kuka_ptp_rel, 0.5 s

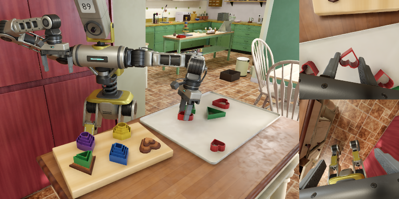R joints 127 36 -90 112 -54 98 -101, 324 -106 252, 0 0 -100, 0 -100 0, 110. L joints 105 82 -95 87 100 -94 -59, 409 479 111, 7 -16 -99, -90 -43 0, 40. Torso joints 402. Base. Camera 1269 465 546, -91 -14 -40, -15 99 1

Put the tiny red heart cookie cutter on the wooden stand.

L: PTP_REL {A1 -0.02, A2 -11.10, A3 -2.17, A4 -7.81, A5 3.24, A6 -0.89, A7 -18.00}
L: GRIP(35.9)
